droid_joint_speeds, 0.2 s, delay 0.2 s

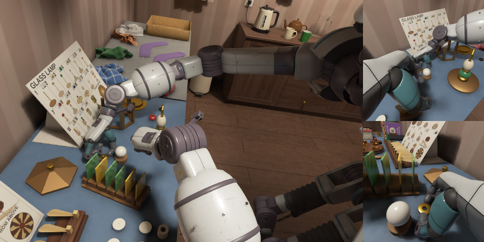R joints 98 30 -86 63 120 -46 -30, 857 -46 751, -27 33 -90, 67 74 7, 16, tips 25 31 133, 26 82 135, 9 54 92. L joints 73 45 -45 121 58 -68 47, 659 46 923, -14 -40 -90, -94 33 -1, 27, tips 22 -25 153, 22 -91 155, 9 -55 92. Torso joints 408. Base. Camera 618 588 1481, -4 -79 -61, -99 -5 14

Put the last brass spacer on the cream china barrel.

[0.00, 0.00, 0.00, 0.00, 0.00, 0.00, 0.00, 0.91, 0.002, 0.012, -0.006, 0.004, -0.006, -0.001, 0.000, 0.000, -0.008, 0.00, 0.00, 0.00, 0.00, 0.00, 0.00, 0.00, 0.77, 0.000, 0.000, 0.000, 0.000, 0.000, 0.000, 0.000, 0.000, 0.000, 0.000, 0.000, 0.000, 0.00]
